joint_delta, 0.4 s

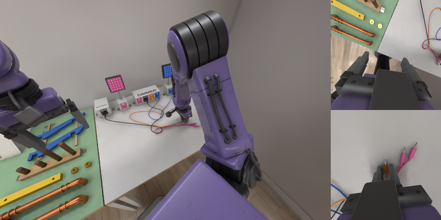R joints 149 -2 -29 127 10 -25 80, 358 -447 835, -4 -26 -97, -98 18 -1, 21. L joints 154 16 56 92 2 -103 86, 422 40 1118, 0 0 -100, 0 -100 0, 94. Torso joints 664. Base. Head -42 46. Camera 110 -55 1381, 52 -47 -71, -67 -74 0

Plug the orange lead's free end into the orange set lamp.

R499499501500501499501479 B500500500
